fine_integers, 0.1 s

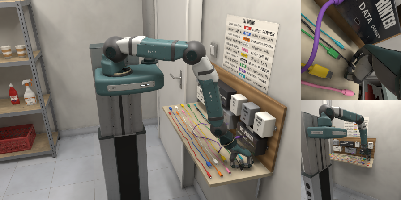R 342 509 877, 19 -5 -98, 25 97 0, 10, tips 17 30 107, 18 65 107, 6 44 74. Base. Camera 1160 -67 1664, -89 17 -41, 21 98 -3
34242,50911,87709,3759,29199,-384,955,1701,2967,10679,1768,6479,10748,610,4365,7441,0,0,0

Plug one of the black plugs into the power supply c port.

34239,50886,87663,3737,29211,-379,274,1701,3467,10579,1768,5980,10749,631,4400,7413,-3,0,0
